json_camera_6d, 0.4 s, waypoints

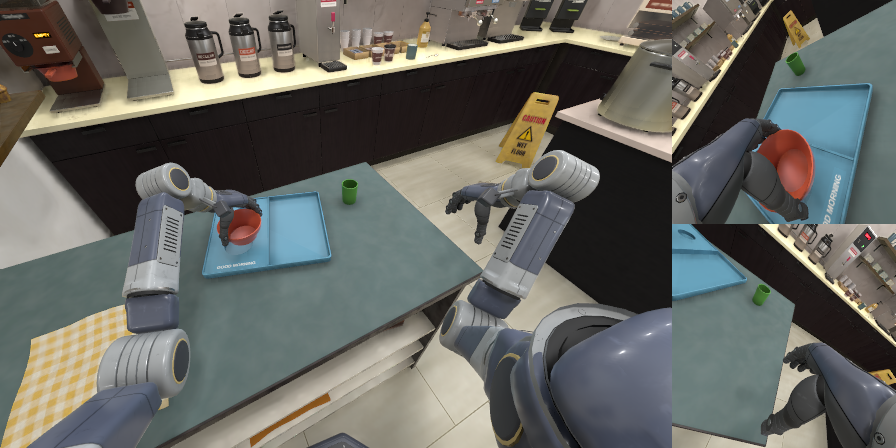R 309 -2 649, -1 71 71, -32 -67 67, 89, tips 15 -5 125, 21 99 125, 4 99 125, -12 100 122, -28 100 105. L -247 8 708, 0 71 71, -49 62 -61, 96, tips 14 12 122, 21 -108 122, 4 -106 125, -12 -104 121, -28 -101 104. Base. Head -19 45. Camera 612, 0 -70 -71
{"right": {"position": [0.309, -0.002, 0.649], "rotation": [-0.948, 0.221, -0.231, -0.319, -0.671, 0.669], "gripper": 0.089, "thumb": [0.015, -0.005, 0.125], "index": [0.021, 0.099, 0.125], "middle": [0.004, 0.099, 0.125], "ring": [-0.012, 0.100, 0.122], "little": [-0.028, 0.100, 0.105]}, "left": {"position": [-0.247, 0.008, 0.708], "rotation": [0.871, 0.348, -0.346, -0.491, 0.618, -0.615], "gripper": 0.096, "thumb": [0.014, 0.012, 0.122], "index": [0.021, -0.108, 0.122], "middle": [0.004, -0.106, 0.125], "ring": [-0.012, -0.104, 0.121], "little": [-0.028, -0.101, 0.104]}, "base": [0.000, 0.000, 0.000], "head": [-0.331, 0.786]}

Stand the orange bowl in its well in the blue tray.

{"right": {"position": [0.365, -0.063, 0.690], "rotation": [-0.946, 0.230, -0.229, -0.325, -0.671, 0.667], "gripper": 0.089, "thumb": [0.015, -0.005, 0.125], "index": [0.021, 0.099, 0.126], "middle": [0.004, 0.099, 0.125], "ring": [-0.013, 0.101, 0.122], "little": [-0.028, 0.100, 0.105]}, "left": {"position": [-0.277, 0.009, 0.720], "rotation": [0.873, 0.349, -0.341, -0.488, 0.617, -0.618], "gripper": 0.089, "thumb": [0.013, 0.002, 0.124], "index": [0.021, -0.105, 0.122], "middle": [0.004, -0.097, 0.126], "ring": [-0.011, -0.098, 0.122], "little": [-0.028, -0.103, 0.104]}, "base": [0.000, 0.000, 0.000], "head": [-0.332, 0.786]}
